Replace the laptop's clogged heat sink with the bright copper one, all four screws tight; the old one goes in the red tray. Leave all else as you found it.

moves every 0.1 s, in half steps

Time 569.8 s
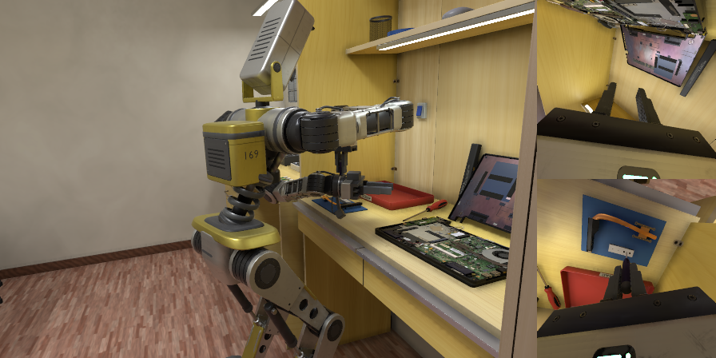C513 R567568572500600500431500572013e594514506 L584563485590500457543500590036e502581571

R507468477500546500500e511476480
R519462453500558500500
R528462428500560500500
R537476406500558500500
R542492392500558502500
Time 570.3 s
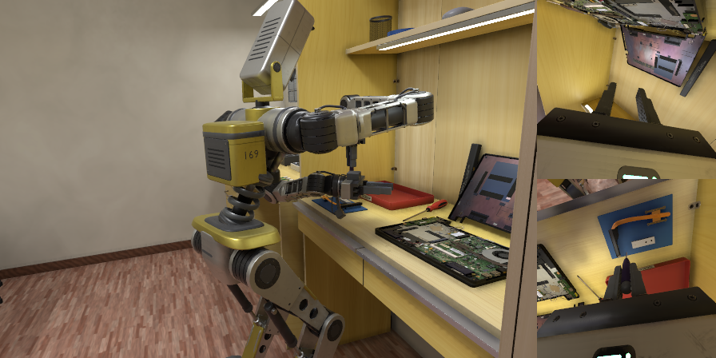C513 R574559554500600501478499597013e602509491 L584563485590500457543500590036e502581571

R543500387498558502500e530494382
R544500385498558500500
R544500385498558500500
R546500385500558502500
R545500387500558500500
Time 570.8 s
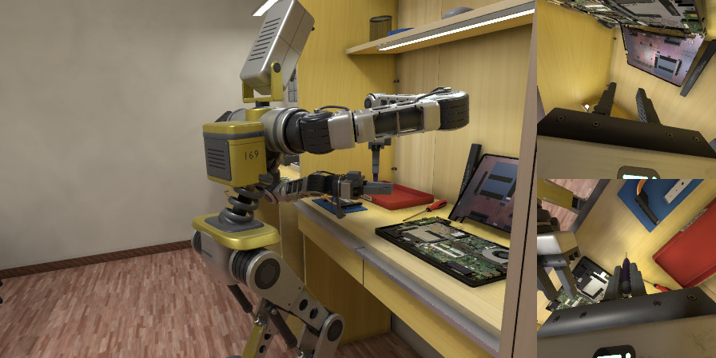C513 R586559522500600501533499594013e606509456 L585563485590500457543500590036e502581571

R545500387498560500500
R546500385498560500500
R546500385498558500500
R544500385498558500500
R545500387500558500500
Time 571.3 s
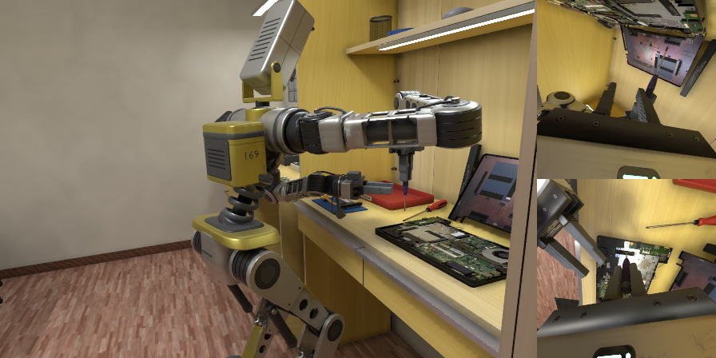C513 R598559491500600500579500562013e593514422 L585563485590500457543500590036e502581571

R545502387500558500500
R543502387498558502500
R542504392498558500500
R540510402498558500500
R529526424498556500500e453516469 Le500500502
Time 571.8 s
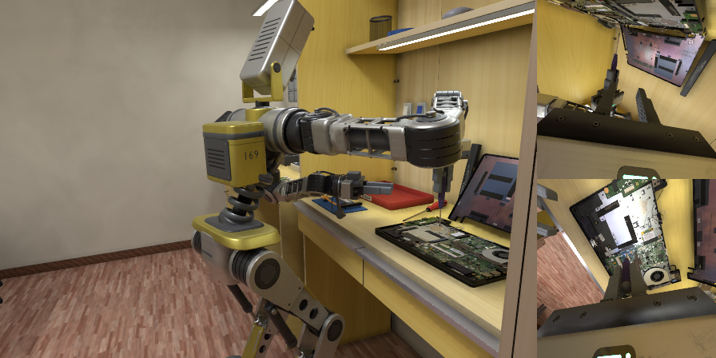C513 R609561462500600500599500510013e573519403 L584563485590500457543500590036e502581571

R519540449500556500500e465514480
R513536470500558500500e478506487
R508526483498554500500e489502494
R506512493498532498500
R500504498500510500500
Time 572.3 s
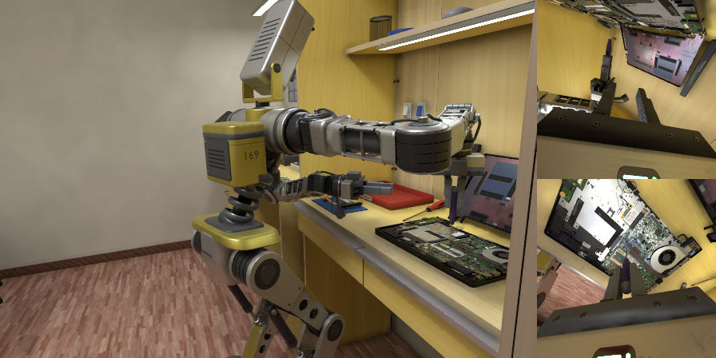C513 R612568455500600500595500469013e567521399 L585563485590500457543500590036e502581571

hold
R500500502500500500500
hold
hold
R500500500500506500500
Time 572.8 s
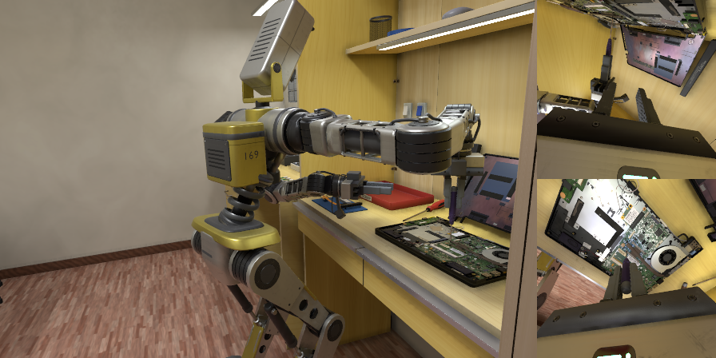C513 R612568456500600500595500468013e567521399 L585563485590500457543500590036e502581571

R500500498500510500500
R500506498500508500500
R500512500
R500510500
hold
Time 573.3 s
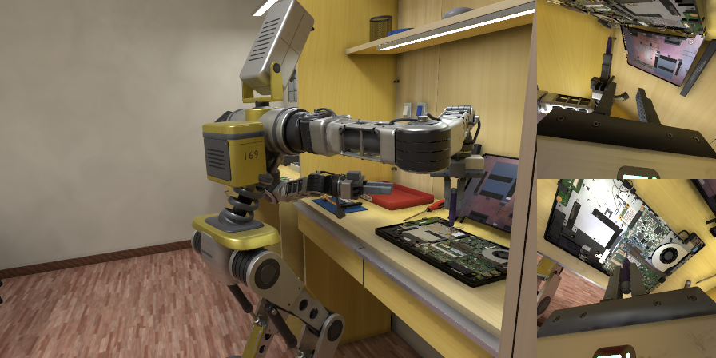C513 R612570455500600499593500463013e567521399 L584563485590500457543500590036e502581571

hold
hold
R500506500500450500500
R500506500500400500500
R502506500500382500500
R502506500502380500500e498506502
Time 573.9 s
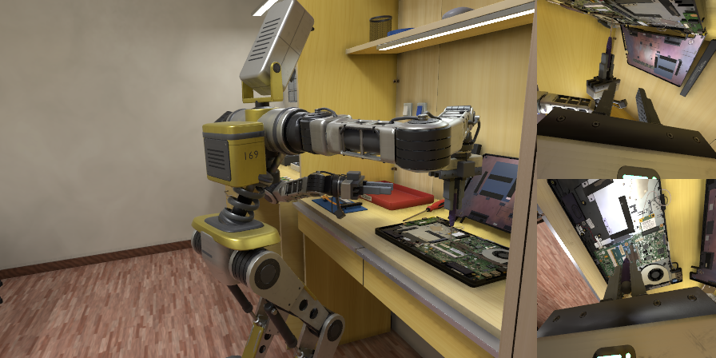C513 R612569456500600500595500532013e567520399 L584563485590500457543500590036e502581571

R500506500500380500500
R500506502500380500500
R500506502500380500500
R502506500502380500500
R502506500502380500500e498506502
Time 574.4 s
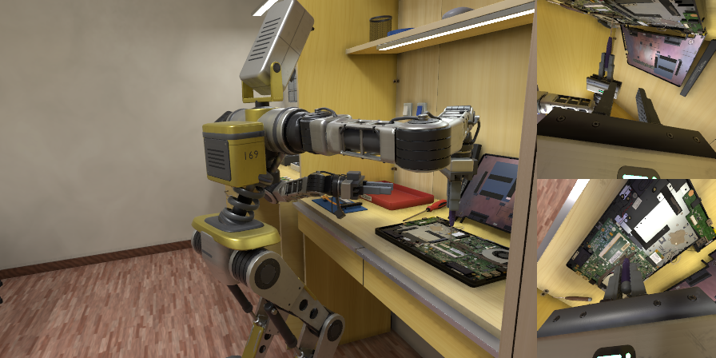C513 R612569456500600500512500599013e567520399 L584563485590500457543500590036e502581571

R500506500500380500500
R500506502500380500500
R500506500502380500500
R500506500502380500500
R500506500502380500500e498506502
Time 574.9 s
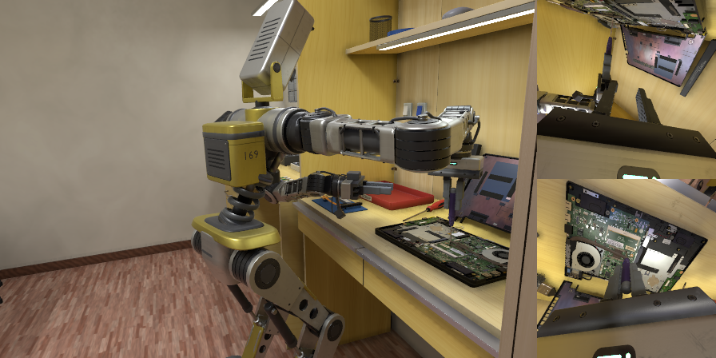C513 R611569455500600500416500554013e567520399 L584563485590500457543500590036e502581571

R500506502500380500500
R500506500502382500500
R500506500502380500500
R502506500502380500500
R502506502500380500500e498506500
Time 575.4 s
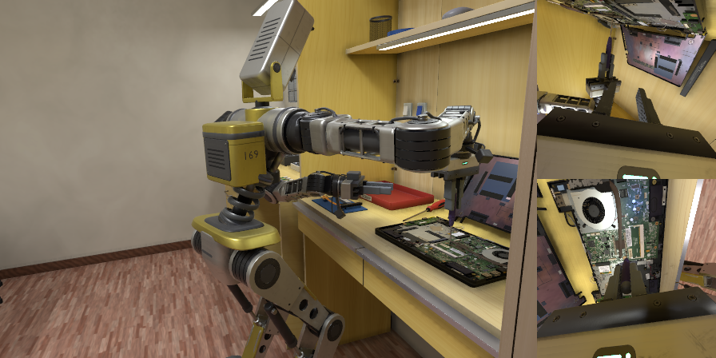C513 R612569455500600500415500448013e567521399 L584563485590500457543500590036e502581571

R500506502500380500500
R500506500502380500500
R500506500502380500500
R500506500502380500500
R500506500502380500500e498506502
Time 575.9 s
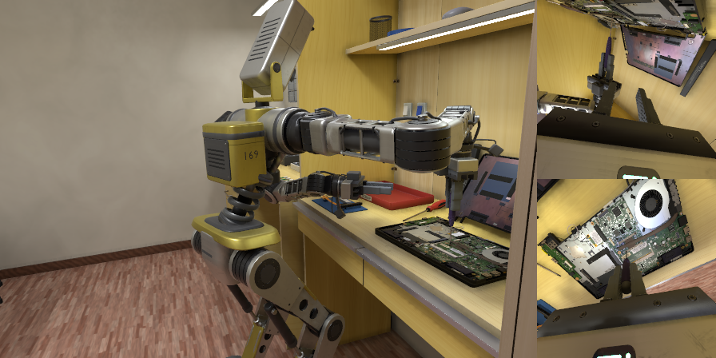C513 R612569455500600500499500400013e567521399 L584563485590500457543500590036e502581571

R502508500502382500500
R502508502500390500500
R500506502500430500500
R500506500502474500500
R500502500502494500500
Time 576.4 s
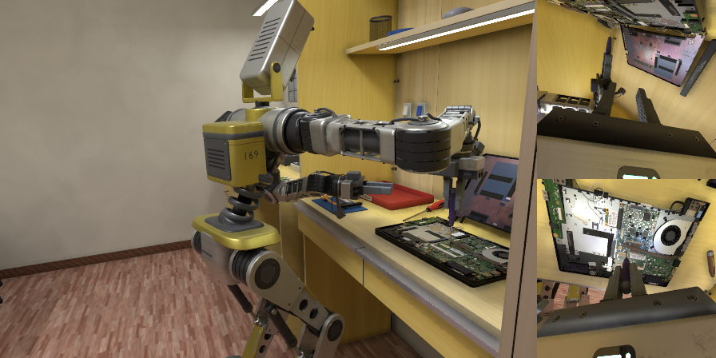C513 R612569455500600500568500427013e567521399 L584563485590500457543500590036e502581571

R500496500500506500500
R500496500500548500500
R502496500500594500500
R502498500500614500500e498504500
R500500500500618500500
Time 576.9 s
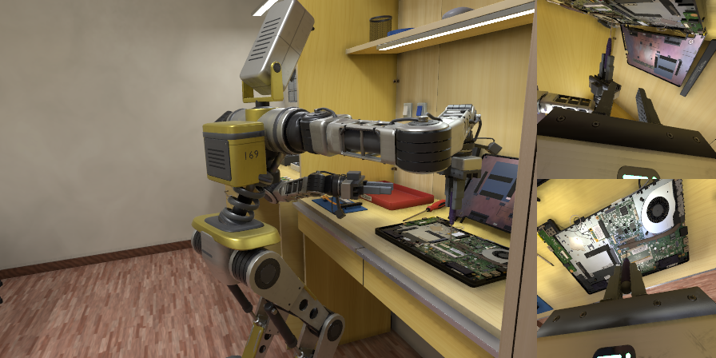C513 R612569455500600500505500400013e567521399 L585563485590500457543500590036e502581571

R500500500500618500500
R500500500500618500500
R500500500500618500500e498504500
R498500500500618500500
R500500500500618500500
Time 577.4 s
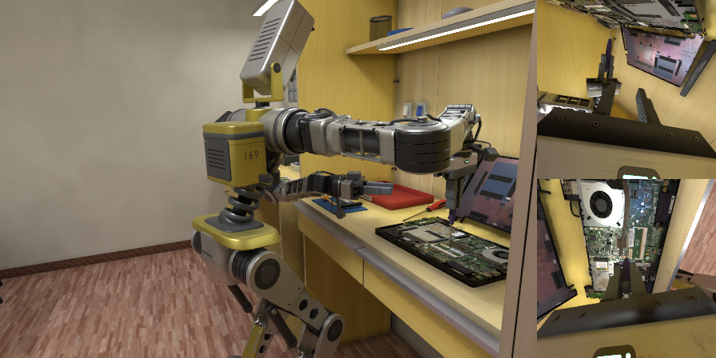C513 R612569455500600500412500453013e567521399 L585563485590500457543500590036e502581571

R500500500500618500500
R500500500500618500500e500504502
R498500500500618500500
R500500500500618500500
R500500500500618500500
